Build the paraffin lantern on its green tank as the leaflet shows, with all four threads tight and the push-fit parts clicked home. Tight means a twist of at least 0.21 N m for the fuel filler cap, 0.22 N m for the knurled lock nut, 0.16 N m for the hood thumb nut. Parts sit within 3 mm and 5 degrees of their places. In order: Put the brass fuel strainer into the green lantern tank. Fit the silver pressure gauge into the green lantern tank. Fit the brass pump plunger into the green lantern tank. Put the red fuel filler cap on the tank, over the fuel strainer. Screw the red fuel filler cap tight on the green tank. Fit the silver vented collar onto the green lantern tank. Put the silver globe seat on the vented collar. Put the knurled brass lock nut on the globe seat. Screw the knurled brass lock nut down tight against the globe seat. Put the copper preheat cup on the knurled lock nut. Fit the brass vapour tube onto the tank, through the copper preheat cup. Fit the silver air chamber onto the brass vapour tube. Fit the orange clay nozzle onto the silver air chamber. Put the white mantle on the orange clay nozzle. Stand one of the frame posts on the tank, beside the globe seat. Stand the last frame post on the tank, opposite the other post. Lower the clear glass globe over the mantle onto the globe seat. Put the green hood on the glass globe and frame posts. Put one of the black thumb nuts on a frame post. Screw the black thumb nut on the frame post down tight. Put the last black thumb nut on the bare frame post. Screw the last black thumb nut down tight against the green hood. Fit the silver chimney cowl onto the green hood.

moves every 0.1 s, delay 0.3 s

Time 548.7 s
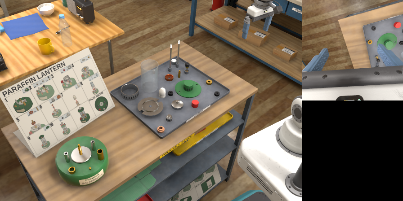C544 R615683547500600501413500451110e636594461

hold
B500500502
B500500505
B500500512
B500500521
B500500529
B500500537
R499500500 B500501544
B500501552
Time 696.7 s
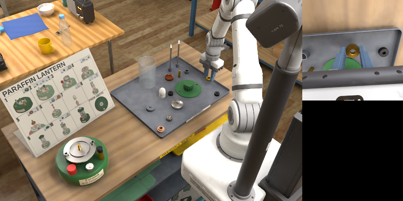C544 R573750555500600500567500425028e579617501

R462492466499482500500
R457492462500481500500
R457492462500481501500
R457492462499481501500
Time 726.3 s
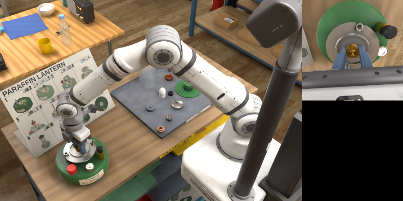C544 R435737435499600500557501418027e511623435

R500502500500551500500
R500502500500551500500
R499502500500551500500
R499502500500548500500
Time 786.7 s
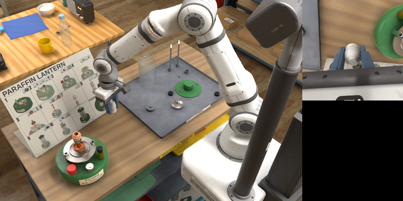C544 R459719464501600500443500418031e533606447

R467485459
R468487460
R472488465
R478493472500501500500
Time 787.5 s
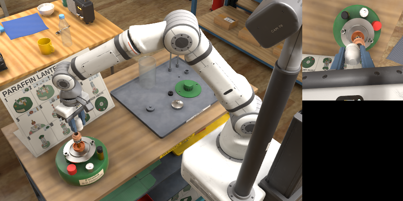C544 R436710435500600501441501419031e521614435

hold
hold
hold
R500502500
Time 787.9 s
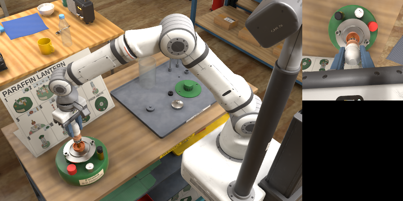C544 R436712434500600500441500419031e520615435

R500504500
R500505500
R500505500
R500506500
R500506500
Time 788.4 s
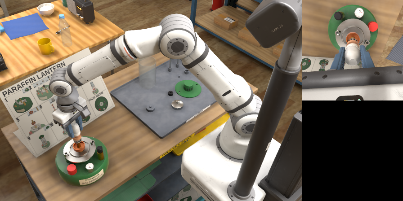C544 R436714435500600500441500419031e520615435

R500506500
R500505500
hold
hold
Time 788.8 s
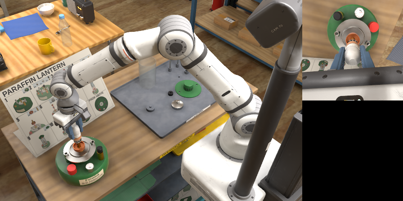C544 R436716435500600500441500419031e519616435

R500500500
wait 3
R500500500500500500510
hold
hold
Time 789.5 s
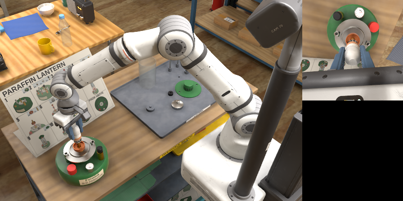C544 R436716435500600500441500419031e519616435

hold
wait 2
R500491500
R500481500
R501468500
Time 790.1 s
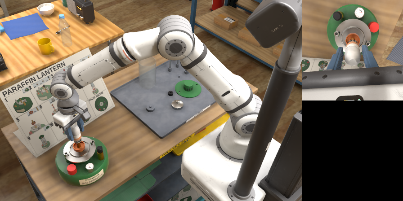C544 R436716435500600500441500419041e519616435

R501459501
R501451502
R503448506499500500496
R510453516
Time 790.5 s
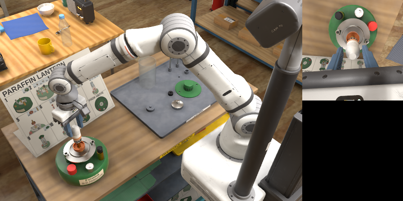C544 R436704435500600500441500419041e523612435

R517461528500499500496
R523478538500496499496
R527493543500493499496
R528505546500493500496
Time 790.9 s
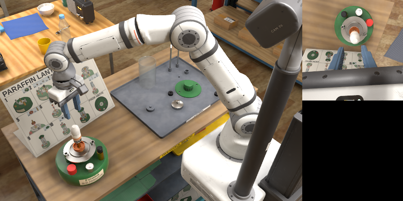C544 R439686439500600499441499419036e531607437

R529509547500494500496
R529510546501495500496
R528511546501495500496
R528511546500495500496
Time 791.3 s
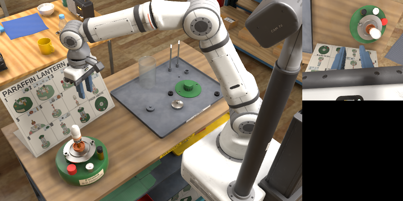C544 R450684457500600499449499414028e540602443

R529510546500495500500
R529510546500495499500
R529510546501494499500
R528511546501495500500
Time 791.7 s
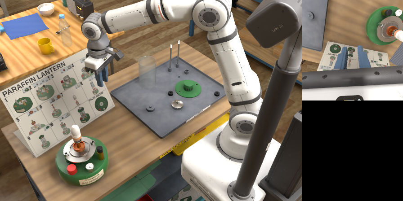C544 R463689479500600499456499410021e546600449

R528510546501495500500
R529510546500495500500
R528510546500495500500
R528511546500495500500
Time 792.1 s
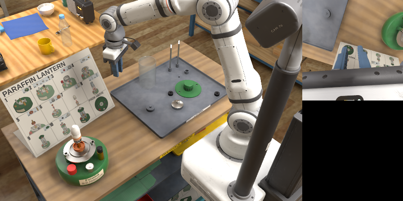C544 R474693496500600500462500407021e550600455

R528511546501495500500
R529511546501495500500
R529510546501495500500
R528510546500495500500
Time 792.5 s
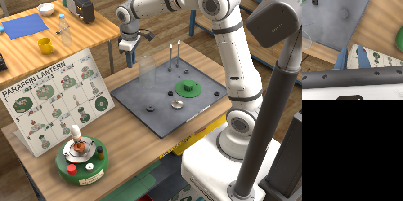C544 R486698516500600499469499405021e552601463

R528511546500495499500
R528511546501495499500
R528510546501494500500
R528510546500495500500
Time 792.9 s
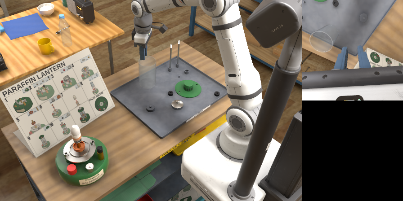C544 R500703537500600499477499403021e553604473

R529511546500495500500
R528511547501495500500
R528510546501495500500
R528510546501495500500
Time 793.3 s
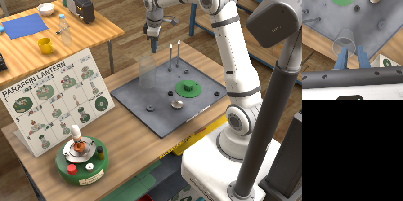C544 R510707554500600499484499401021e555610485

R528511545500495500500
R524511539500495500500
R519510530501496500500
R511511518
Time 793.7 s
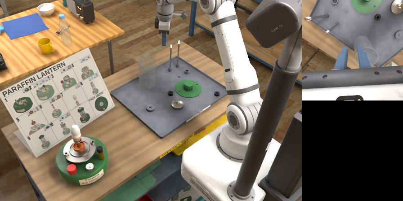C544 R522711574500600499492499400021e558618497

R505512508
R501509502
hold
hold
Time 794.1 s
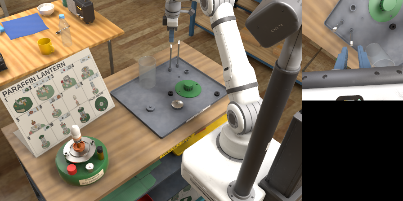C544 R529716585500600500496500400021e559623504

hold
R499509499
R499519498
R499531498
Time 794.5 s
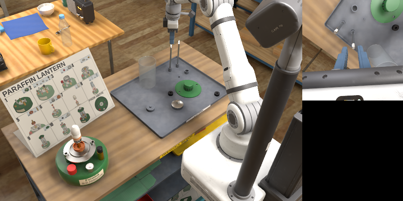C544 R529717585500600500496500400021e559624504

R500538499
R500538500
R501533500
R501524499
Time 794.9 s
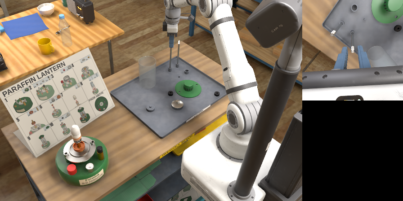C544 R529729584500600500496500400021e558627507

R501516499
R500507500
hold
hold
